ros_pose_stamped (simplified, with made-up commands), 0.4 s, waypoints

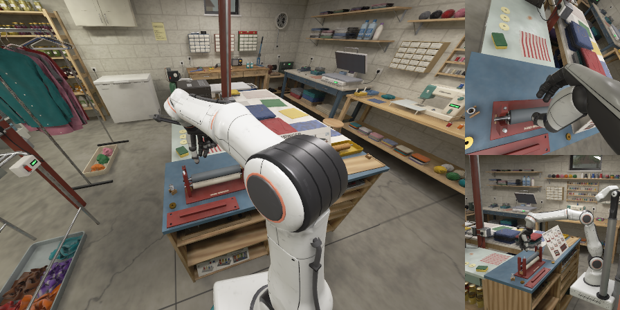R 612 204 219, -15 6 -99, 90 -41 -16, 39, tips 21 37 177, 33 97 178, 9 97 178, -14 57 94, -31 55 84. Base. Camera 26 144 676, 77 -13 -62, -16 -99 0
pose: {position: {x: 0.6119, y: 0.2045, z: 0.2189}, orientation: {x: -0.837, y: -0.541, z: 0.049, w: 0.065}}
gripper: {position: 0.0386}
thumb: {thumb_x: 0.0212, thumb_y: 0.0368, thumb_z: 0.1768}
index: {index_x: 0.0333, index_y: 0.0967, index_z: 0.1779}
middle: {middle_x: 0.0088, middle_y: 0.0968, middle_z: 0.1779}
ring: {ring_x: -0.0139, ring_y: 0.0570, ring_z: 0.0938}
little: {little_x: -0.0306, little_y: 0.0555, little_z: 0.0845}
base: {forward: 0.0000, left: 0.0000, turn_left: 0.000}

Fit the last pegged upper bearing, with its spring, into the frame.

pose: {position: {x: 0.6053, y: 0.3237, z: 0.2066}, orientation: {x: -0.684, y: -0.725, z: 0.064, w: 0.060}}
gripper: {position: 0.0381}
thumb: {thumb_x: 0.0210, thumb_y: 0.0369, thumb_z: 0.1768}
ring: {ring_x: -0.0140, ring_y: 0.0571, ring_z: 0.0935}
little: {little_x: -0.0298, little_y: 0.0556, little_z: 0.0841}
base: {forward: 0.0001, left: -0.0001, turn_left: 0.000}
